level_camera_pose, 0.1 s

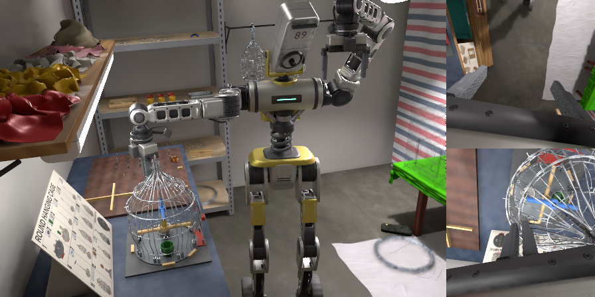R -281 546 1126, 0 100 1, 57 1 -82, 7. L 363 260 1179, 0 100 0, 100 0 0, 110. Base. Camera 791, -2 38 92, 100 6 0
R430637531500600501557501418007 L591565545500600500600500500110 B500500500

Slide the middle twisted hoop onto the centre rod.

R430636531500600501557500418018
